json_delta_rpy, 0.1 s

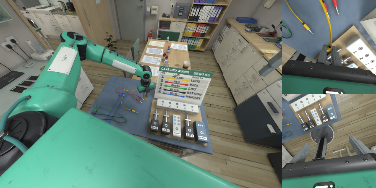R 438 -246 588, 0 0 -100, 0 -100 0, 110. L 532 174 162, -10 -8 -99, 70 -71 -1, 13. Base. Head 24 52. Camera 125 30 744, 56 25 -79, 41 -91 0

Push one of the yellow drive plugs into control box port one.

{"left": {"position": {"x": 3.2, "y": -7.7, "z": 5.8}, "rotation": {"roll": 1.5, "pitch": -2.2, "yaw": -4.7}, "grip": 0.00}}
